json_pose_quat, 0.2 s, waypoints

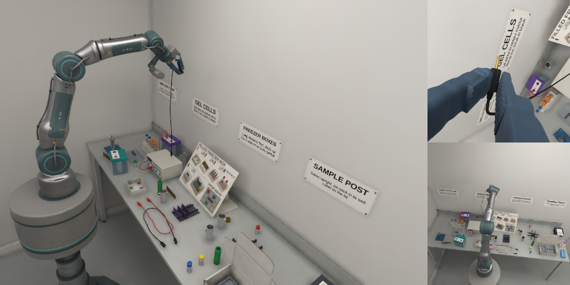R 693 69 1600, 71 27 -65, -67 -1 -74, 11. Base. Camera -20 -1203 1920, 55 70 -45, 81 -58 8
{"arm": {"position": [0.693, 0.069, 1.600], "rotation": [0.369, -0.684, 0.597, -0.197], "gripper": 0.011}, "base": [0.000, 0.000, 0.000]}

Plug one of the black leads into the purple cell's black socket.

{"arm": {"position": [0.708, 0.099, 1.598], "rotation": [0.394, -0.684, 0.584, -0.187], "gripper": 0.000}}
